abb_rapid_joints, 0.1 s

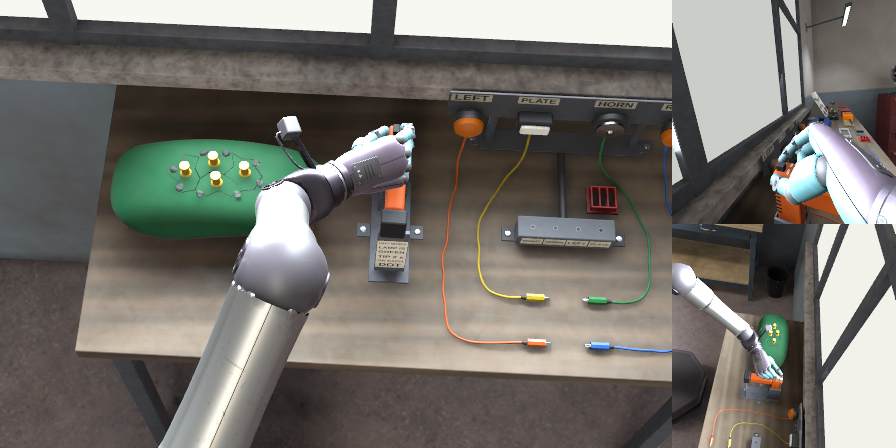R joints 21 65 17 82 44 -60 10, 742 -228 208, 78 -23 -59, 4 -91 41, 9, tips 16 28 124, 16 61 125, 7 44 63, -10 42 57, -22 41 51. Torso joints 826. Camera -95 -200 1649, 42 3 -90, 9 -100 1
MoveAbsJ [20.8,64.5,17.3,82.1,44.2,-60.2,10.0], vmax, fine, tool0;
g_MoveTo 9.1;
Set_thumb [16.0,28.5,124.0];
Set_index [15.8,60.9,124.7];
Set_middle [6.7,44.3,62.8];
Set_ring [-9.6,41.9,56.6];
Set_little [-21.5,40.9,51.2];
Set_torso [826.2];

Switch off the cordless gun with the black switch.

MoveAbsJ [21.0,64.5,17.1,82.1,44.0,-60.0,10.1], vmax, fine, tool0;
g_MoveTo 20.7;
Set_thumb [15.0,20.5,123.9];
Set_index [14.8,70.9,124.7];
Set_middle [6.7,44.3,66.8];
Set_ring [-9.5,38.9,59.6];
Set_little [-21.5,39.9,54.2];
